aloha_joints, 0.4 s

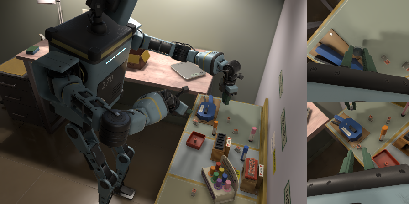R joints 99 27 -101 111 49 -37 -136, 460 63 1001, 36 67 -65, 88 -48 -2, 23. L joints 78 32 -56 59 -119 94 60, 601 331 916, 1 0 -100, 65 -76 1, 23. Torso joints 490. Base. Camera 707 -897 1770, -33 73 -59, 91 41 0
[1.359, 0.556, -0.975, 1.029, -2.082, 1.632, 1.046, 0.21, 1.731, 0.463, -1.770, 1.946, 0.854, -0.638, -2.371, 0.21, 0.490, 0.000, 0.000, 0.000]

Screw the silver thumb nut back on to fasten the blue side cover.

[1.274, 0.669, -0.965, 1.451, -2.024, 1.743, 1.182, 0.13, 1.731, 0.463, -1.771, 1.946, 0.854, -0.638, -2.371, 0.21, 0.490, 0.000, 0.000, 0.000]
